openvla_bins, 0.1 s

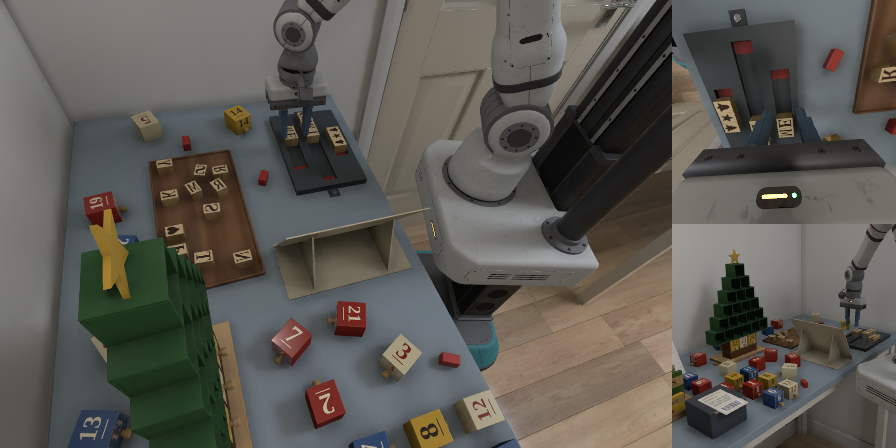R -88 -201 804, -11 60 80, -94 19 -27, 36. Base. Camera 601, 11 -60 -79

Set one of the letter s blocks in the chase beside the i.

115 141 116 126 129 128 90 128 128 128
